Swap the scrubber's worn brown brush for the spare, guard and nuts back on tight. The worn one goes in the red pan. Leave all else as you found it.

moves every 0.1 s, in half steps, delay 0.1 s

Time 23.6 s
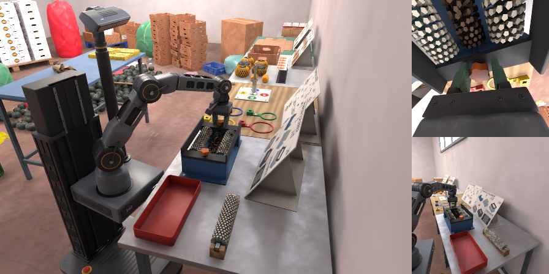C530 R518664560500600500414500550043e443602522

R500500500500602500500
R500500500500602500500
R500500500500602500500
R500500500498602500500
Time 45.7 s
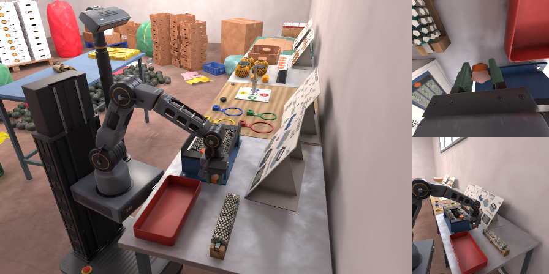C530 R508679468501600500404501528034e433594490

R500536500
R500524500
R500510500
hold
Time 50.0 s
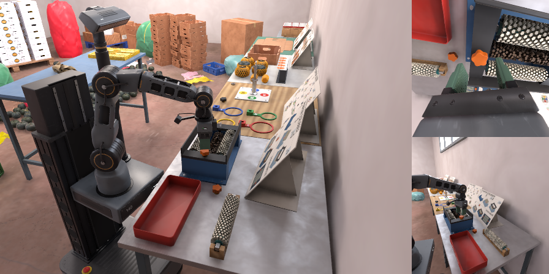C530 R499653497501600499494501600056e414587499

R498500500500500502500
hold
hold
R502514498500502500494
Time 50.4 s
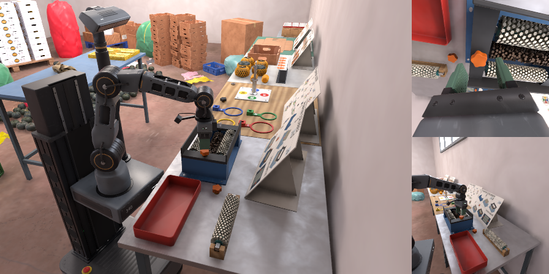C530 R498653497500600500495500600056e415587500

R502528498500504500490
R502540498500504500500
R500542498500504500500
R500538498
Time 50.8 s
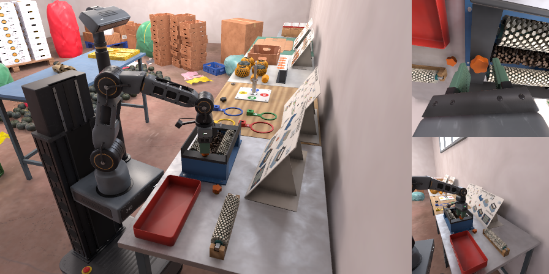C530 R499659497500600500497500600046e416588499

R500530500
R500516500
hold
hold
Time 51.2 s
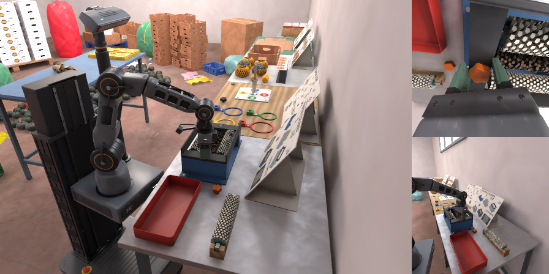C530 R499664497500600500498500600046e418588499

R500498500502500500460
R500498500500500500460
R500500500500500500460
hold
hold
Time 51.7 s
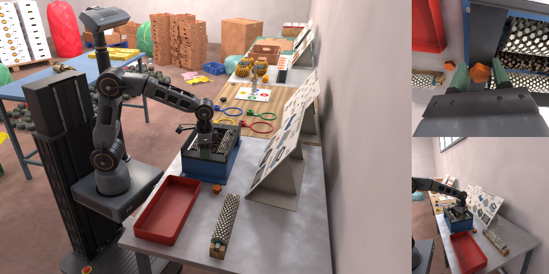C530 R499664497500600500498500600046e418588499

R500500500500500500461
hold
hold
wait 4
R500500502500454500500
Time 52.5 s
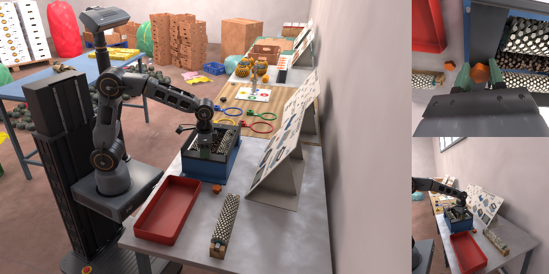C530 R499664496500600500498500600034e418588499

R500498502500410500500
R500498502500392500500
R500498502502390500500
R500498502502390500500
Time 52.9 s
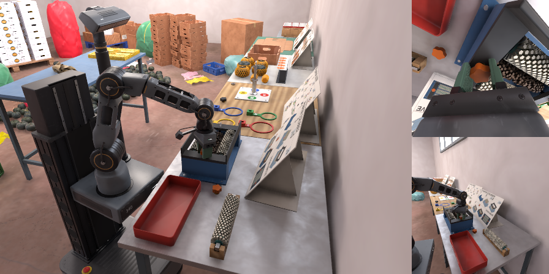C530 R499664496500600500448500585034e418588499

R500500502502390500500
R499500504502392500500
R499500504502390500500
R499498504502390502500
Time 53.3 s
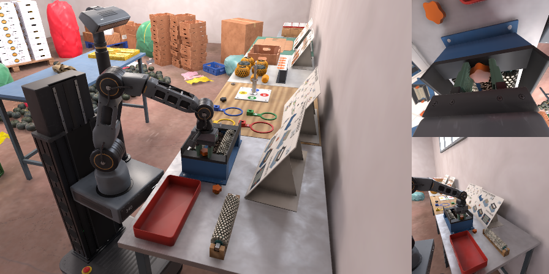C530 R499664496500600499402500520034e418588499

R499498504502390502500
R499498504502390502500
R498498502502390502500
R498498502502390502500
